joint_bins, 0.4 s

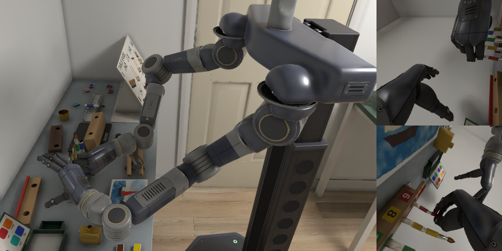R joints 29 62 -117 88 -36 -51 31, 596 -34 117, 93 -28 -22, 28 96 -1, 4, tips 13 37 124, 23 56 125, 6 56 125, -10 43 56, -22 42 51. L joints -40 39 81 76 62 -79 -135, 631 103 180, 88 -32 -34, -3 69 -72, 96, tips 15 12 123, 21 -106 124, 4 -106 125, -13 -107 122, -28 -104 102. Torso joints 606. Base. Camera 410 777 788, -17 -82 -54, -98 16 7

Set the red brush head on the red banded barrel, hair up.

129 127 127 126 126 130 130 0 128 128 128 128 128 127 128 128 128 128 128 128 128 128 128 128 128 128 128 128 128 128 255 128 128 128 128 128 128 128 128 128 128 128 128 128 128 128 128 128 128 128
